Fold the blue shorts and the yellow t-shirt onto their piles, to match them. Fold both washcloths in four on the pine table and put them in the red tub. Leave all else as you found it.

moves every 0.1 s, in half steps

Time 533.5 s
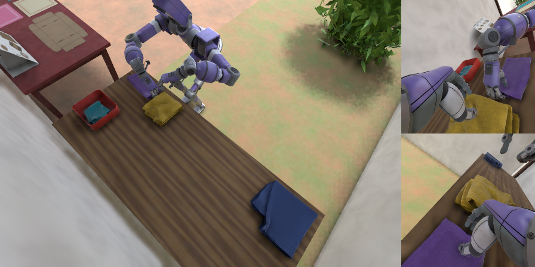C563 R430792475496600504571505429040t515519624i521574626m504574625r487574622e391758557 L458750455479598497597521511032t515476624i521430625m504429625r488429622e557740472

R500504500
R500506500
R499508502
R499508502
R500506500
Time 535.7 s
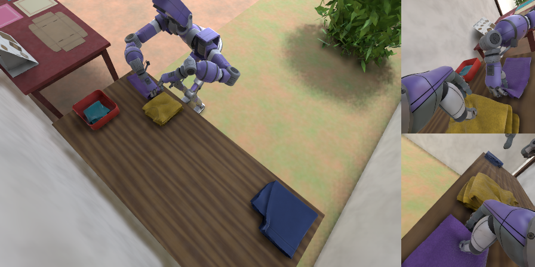C563 R429794476496600504571506429018t515525625i521556626m504559626r487559622e390759558 L458750455479598497597521511032t515476624i521430625m504429625r488429622e557740472

R498506501t500507500i500493499m500495500r500495500
Rt500501500i500493498m500494500r500495500
Rm500494499r500494500
R499508502m500494500r500494500
Rm500495499r500494500
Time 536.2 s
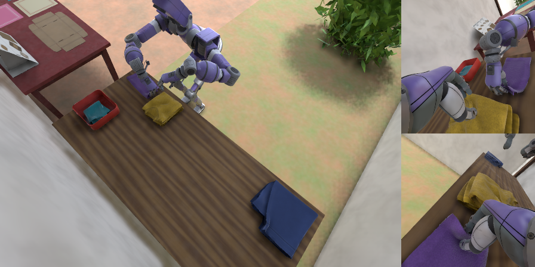C563 R429794476496600504571506429008t515526625i521549625m504551625r487551622e390759558 L458750455479598497597521511032t515476624i521430625m504429625r488429622e557740472

R498506501t500509498i499498499m500499499
Rt502522494i498491496m500496497
Rt503533488i498484493m500493496
Rt504535485i498481491m500491495
Rt504534485m501491495
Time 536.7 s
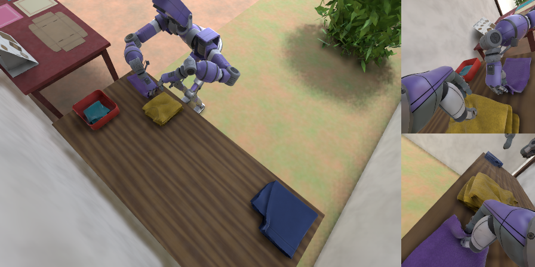C563 R428794476496600504571506429002t515531624i520548625m503549625r487547622e390759558 L458750455479598497597521511032t515476624i521430625m504429625r488429622e557740472

Rt504535485i498480490m502490495
hold
Rt504535485m500489495
hold
hold
R499498502t504536484m497489494
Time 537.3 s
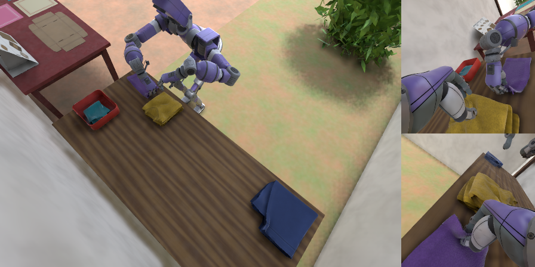C563 R428794476496600504571505429001t516532624i521547625m508549626r487547622e390759558 L458750455479598497597521511032t515476624i521430625m504429625r488429622e557740472

R499486504499500498500
R496474507
R491464510499500498500
R486464513499500498500
R484466518497500497500
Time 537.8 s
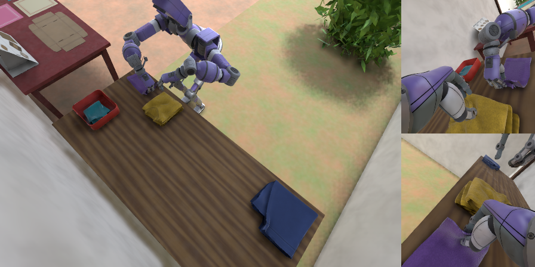C563 R426787478498600502571503429001t516532624i521547625m508549626r487547622e388757560 L458750455479598497597521511032t515476624i521430625m504429625r488429622e557740472

R481470522
R479472523498500499500
R478476525499500498500
R476478526499500498500
R473482527
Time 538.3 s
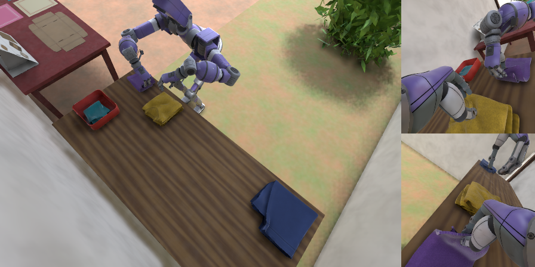C563 R421780485500600500571500429001t516532624i521548625m508549626r487547622e383755567 L458750455479598497597521511032t515476624i521430625m504429625r488429622e557740472

R473484529499500498500
R474488530
R473494529499500498500e482496534
R473496529
R470498531498500499500
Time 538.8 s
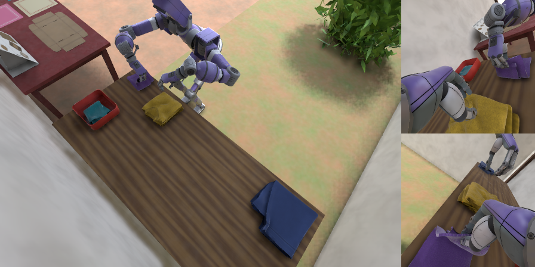C563 R413777493502600499571498429001t516532624i521548625m508549626r487547622e378755576 L458750455479598497597521511032t515476624i521430625m504429625r488429622e557740471

R472502531499500498500
R472508531499500498500
R473512529499500498500
R473514527
R481514522
